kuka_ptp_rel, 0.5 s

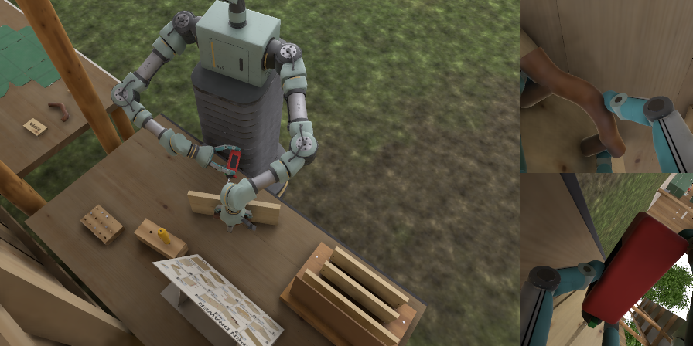R joints 64 25 -102 100 -59 27 96, 361 113 826, -24 87 -43, -14 41 90, 82, tips 0 -10 144, 64 43 148, -49 36 151. L joints 78 35 -88 71 -122 93 23, 601 241 841, 3 -9 -100, 96 26 0, 85, tips 0 3 143, 60 -40 147, -65 -41 147. Torso joints 357. Base. Camera 1077 547 2141, -48 -20 -86, -41 91 2

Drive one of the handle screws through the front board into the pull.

R: PTP_REL {A1 -0.19, A2 -0.47, A3 0.77, A4 -1.48, A5 0.41, A6 1.35, A7 -1.17}
R: GRIP(67.6)
L: GRIP(70.6)
